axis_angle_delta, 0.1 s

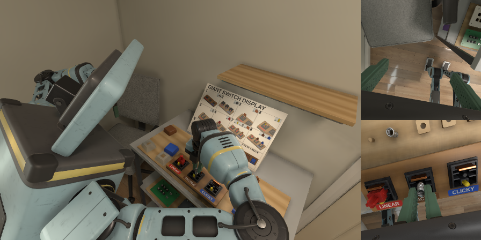R 443 -259 85, 0 0 -100, 0 -100 0, 14. L 383 309 122, 0 0 -100, 0 -100 0, 110. Base. Camera 58 -479 658, 61 52 -60, 67 -74 5

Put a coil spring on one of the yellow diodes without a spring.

right position: 0.1 0.0 -0.4; gripper: 1.1
base: 0.0 0.0 0.0
